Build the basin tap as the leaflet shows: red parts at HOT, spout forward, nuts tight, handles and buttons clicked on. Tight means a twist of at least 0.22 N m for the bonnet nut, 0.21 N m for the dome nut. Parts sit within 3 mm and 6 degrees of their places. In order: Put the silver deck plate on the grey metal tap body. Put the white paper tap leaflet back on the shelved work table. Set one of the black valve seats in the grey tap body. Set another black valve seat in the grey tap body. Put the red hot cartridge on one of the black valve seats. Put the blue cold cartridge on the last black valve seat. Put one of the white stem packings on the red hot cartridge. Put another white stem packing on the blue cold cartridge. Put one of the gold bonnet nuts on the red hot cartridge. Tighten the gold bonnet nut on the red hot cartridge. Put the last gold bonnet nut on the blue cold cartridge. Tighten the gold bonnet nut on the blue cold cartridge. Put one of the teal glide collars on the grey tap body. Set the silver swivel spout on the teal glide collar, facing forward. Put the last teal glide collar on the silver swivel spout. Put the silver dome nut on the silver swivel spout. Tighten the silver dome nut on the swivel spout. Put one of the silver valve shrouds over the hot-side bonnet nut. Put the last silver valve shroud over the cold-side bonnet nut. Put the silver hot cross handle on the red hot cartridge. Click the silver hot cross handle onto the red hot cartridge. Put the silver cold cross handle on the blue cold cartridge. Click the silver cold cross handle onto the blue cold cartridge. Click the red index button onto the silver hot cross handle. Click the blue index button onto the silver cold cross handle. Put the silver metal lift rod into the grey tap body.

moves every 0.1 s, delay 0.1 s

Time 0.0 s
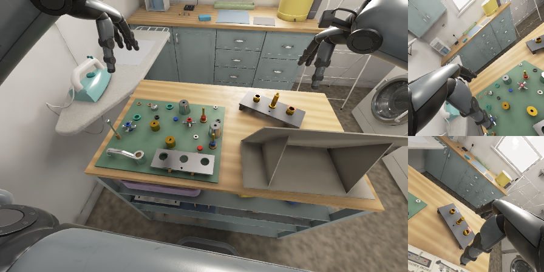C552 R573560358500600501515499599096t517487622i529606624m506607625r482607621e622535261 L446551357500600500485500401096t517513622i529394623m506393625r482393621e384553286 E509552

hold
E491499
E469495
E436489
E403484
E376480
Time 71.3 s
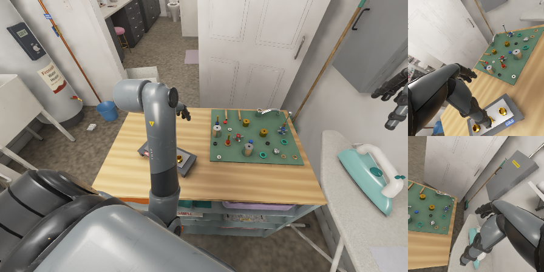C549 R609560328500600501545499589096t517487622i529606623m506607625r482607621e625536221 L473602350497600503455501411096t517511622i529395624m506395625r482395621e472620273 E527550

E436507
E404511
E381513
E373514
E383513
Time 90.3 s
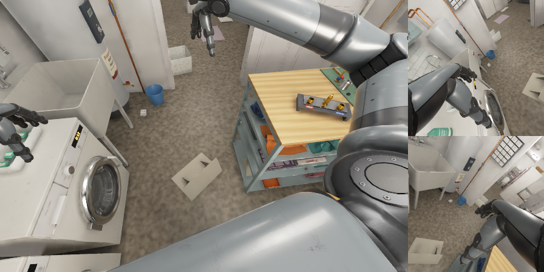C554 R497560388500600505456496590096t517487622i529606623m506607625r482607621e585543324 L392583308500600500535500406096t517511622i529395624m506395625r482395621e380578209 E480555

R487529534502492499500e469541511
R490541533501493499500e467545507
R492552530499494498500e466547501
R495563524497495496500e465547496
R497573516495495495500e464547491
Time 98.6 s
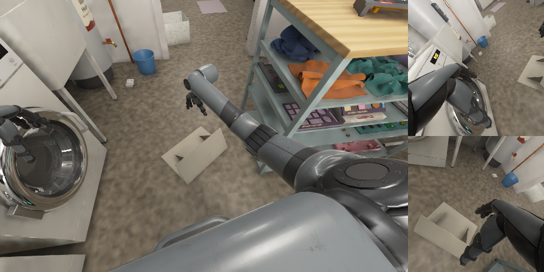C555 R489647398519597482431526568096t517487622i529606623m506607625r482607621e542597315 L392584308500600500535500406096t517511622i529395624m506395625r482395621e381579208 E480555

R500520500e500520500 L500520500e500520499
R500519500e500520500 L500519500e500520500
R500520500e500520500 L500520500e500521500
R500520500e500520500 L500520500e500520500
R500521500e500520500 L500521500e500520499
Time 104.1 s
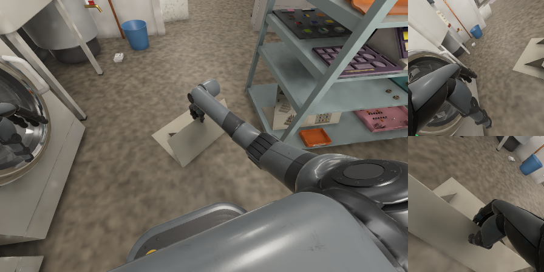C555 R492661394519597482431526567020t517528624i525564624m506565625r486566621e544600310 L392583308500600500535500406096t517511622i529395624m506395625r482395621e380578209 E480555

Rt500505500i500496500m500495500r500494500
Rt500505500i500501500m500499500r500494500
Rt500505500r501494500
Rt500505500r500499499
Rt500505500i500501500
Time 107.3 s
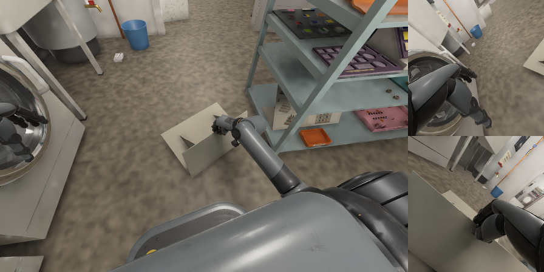C555 R518658369482597518431475568000t517546621i525560624m506558625r486559620e578615264 L392583308500600500535500406096t517511622i529395624m506395625r482395621e380578209 E480555

hold
R503506497 L500500500
hold
hold
R501501499t504524487i498479491m500488494r500495498
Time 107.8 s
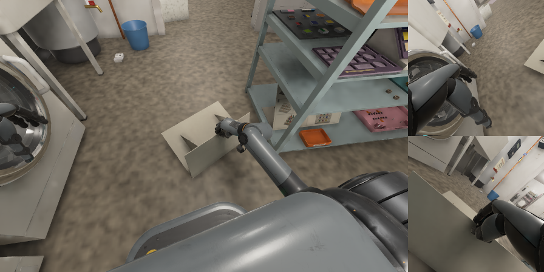C554 R520658367477595522432468566000t518547621i525561624m506559625r486559621e581615260 L392583308500600500535500406096t517511622i529395624m506395625r482395621e380578209 E480555

R501497499
R500493501
R496489504
R488490510500500500500
R482495516500500499500e484506518
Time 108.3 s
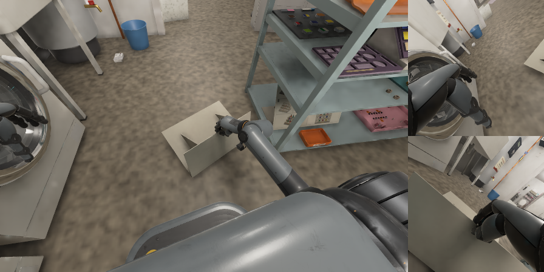C555 R519655368478595521432470567000t518546621i525561624m506558624r486558620e581614260 L392583308500600500535500406096t517511622i529395624m506395625r482395621e380578209 E480555

R480498519e481506521
R479499520500500500500
R479499520500500500500
R479498520
R479498520500500499500
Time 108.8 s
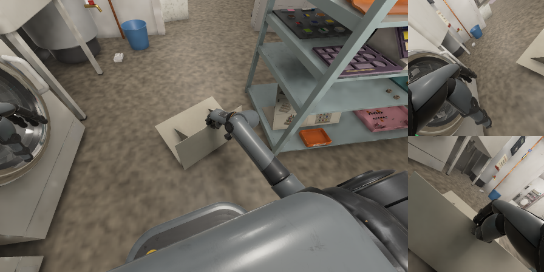C555 R508655378479596519432472567000t518546621i525561624m506558624r486558620e572617272 L392583308500600500535500406096t517511622i529395624m506395625r482395621e380578209 E480555

R479498520
R478499519
R479499519
R480498520500500500500
R480498519500500499500
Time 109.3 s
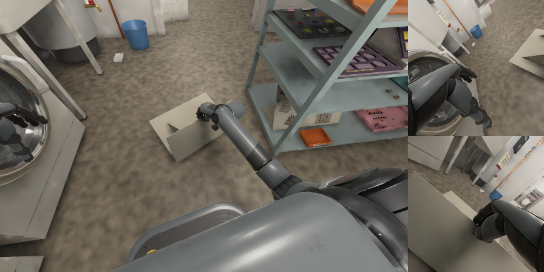C555 R497655388480596519431473567000t518546621i525561624m506558624r486558620e562616284 L392583308500600500535500406096t517511622i529395624m506395625r482395621e380578209 E480555

R483498516
R488498512
R494498506t504524488i498479490
hold
hold
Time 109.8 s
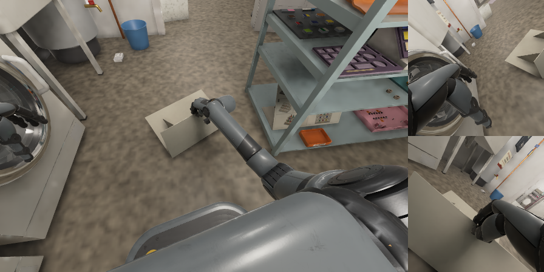C555 R490654395482597518431474567000t518546621i525561624m506558624r486558620e555613292 L392583308500600500535500406096t517511622i529395624m506395625r482395621e380578209 E480555

hold
hold
R503498496503500503500
R507497491505500505500
R511496487507500507500
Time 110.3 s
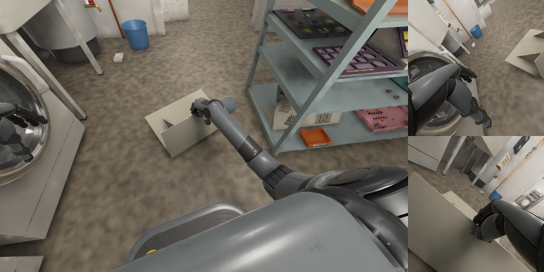C555 R490654394479596520431471567000t518546622i525561624m506558624r486558620e556614291 L392583308500600500535500406096t517511622i529395624m506395625r482395621e380578209 E480555

R512495486508500509500
R513496485509500509500
R513498484509500509500
R513500484509500509500
R512500484509500509500
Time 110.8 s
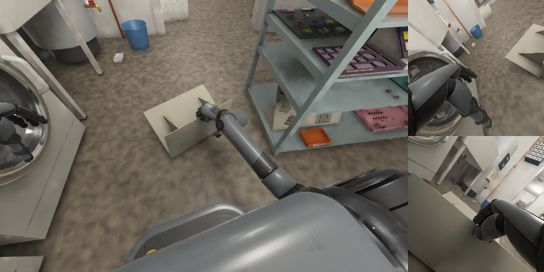C555 R497652387465587534437451561000t518546622i525561624m506558624r486558620e566617278 L392583308500600500535500406096t517511622i529395624m506395625r482395621e380578209 E480555

R512500484509500510500e525496483
R512501485509500510500e531491489
R510501487507500508500e534486499
R503498490506499506500e538479512
R499496490506498506500
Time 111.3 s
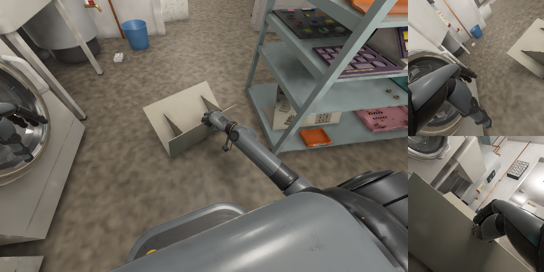C555 R502652380453575546446434553000t518546622i525561624m506558624r486558620e580614270 L392583308500600500535500406096t517511622i529395624m506395625r482395621e380578209 E480555

R510502491504501505500e549452542
R519505492504503504500t503523488i498478490e531464526
R510500492504500505500e514482511
R502498495
R499498498
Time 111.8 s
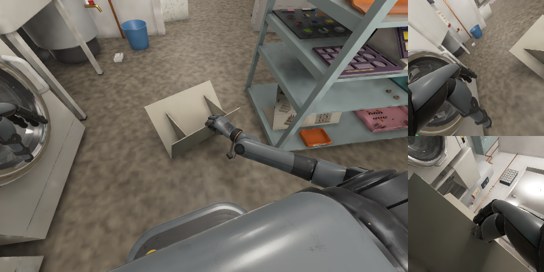C555 R506653376447568552452426548000t518546622i525561624m506558624r486558620e598597283 L392583308500600500535500406096t517511622i529395624m506395625r482395621e380578209 E480555

hold
hold
hold
R500499500502500501500
R500498500
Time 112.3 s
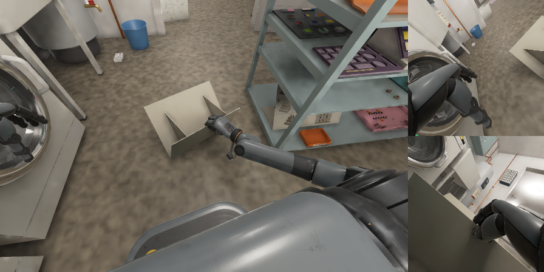C555 R506653376447568551452426548000t518546622i525561624m506558624r486558620e598597283 L392583308500600500535500406096t517511622i529395624m506395625r482395621e380578209 E480555

hold
hold
hold
R500502499500502501500
R501506497501504501500
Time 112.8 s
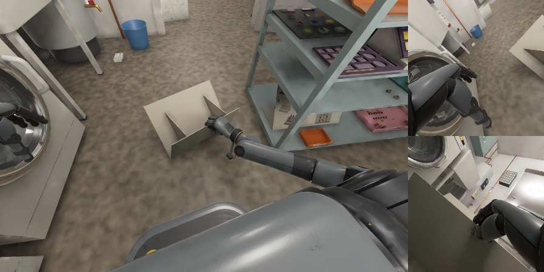C555 R506653376447567552452426547000t518546622i525561624m506558624r486558620e598597284 L392583308500600500535500406096t517511622i529395624m506395625r482395621e380578209 E480555

R502508496501506500500
R502509495501506500500
R503508494501505501500
R505507493501504501500
R506505492
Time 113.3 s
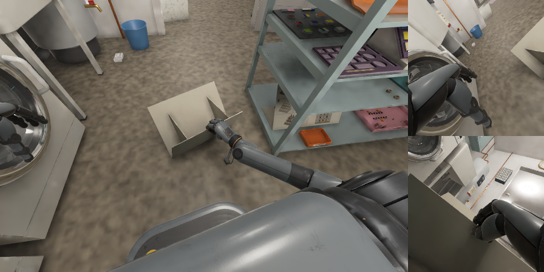C555 R507658373452566557457425551000t517546622i525560624m506558624r486559620e595602277 L392583308500600500535500406096t517511622i529395624m506395625r482395621e380578209 E480555

R506503491
R508504489501500501500
R510506487501500502500
R510507486
R511509485501500501500
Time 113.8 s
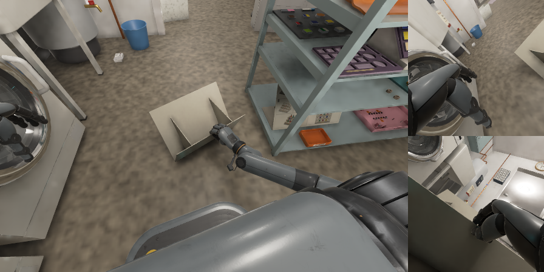C555 R512660368452565558458424550000t517545622i525559624m506558624r486559621e598601274 L392583308500600500535500406096t517511622i529395624m506395625r482395621e380578209 E480555

R511511485501500501500
R510512486
R510513487500500501500
R510515487501500501500
R510516488
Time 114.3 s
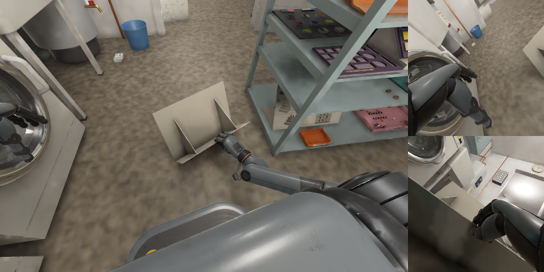C554 R517666360451564559459423549000t517545622i525559624m506558624r486558620e601599272 L392583308500600500535500406096t517511622i529395624m506395625r482395621e380578209 E480555

R509517489500500501500
R508518490500500501500
R507518491500500501500e497502503
R507518491500500501500e496503503
R507518491501500501500e494505502
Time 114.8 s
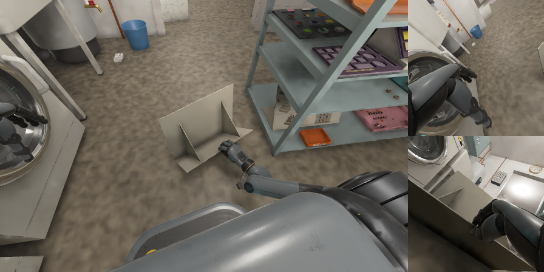C555 R522674354450562560461422548000t516544622i524557623m506557623r487557620e600599271 L392583308500600500535500406096t517511622i529395624m506395625r482395621e380578209 E480555

R506518492
R506519493t505526487
R505519494500500501500
R504519494501500501500
R503517496t506528486i499483492m500491496r500499500
